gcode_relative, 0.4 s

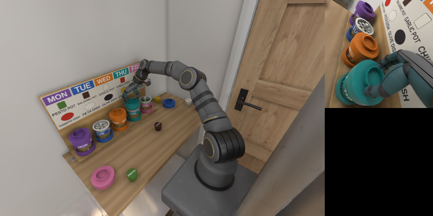R 614 -75 1024, 0 0 -100, 57 82 0, 44, tips 13 10 104, 18 66 105, 3 67 105. Base. Camera 2 372 1486, 53 -62 -58, -77 -64 -2

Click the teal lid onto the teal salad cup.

G91 G1 X-0.4 Y-0.1 Z-23.9 A0.0 B0.0 C0.0 S28.6
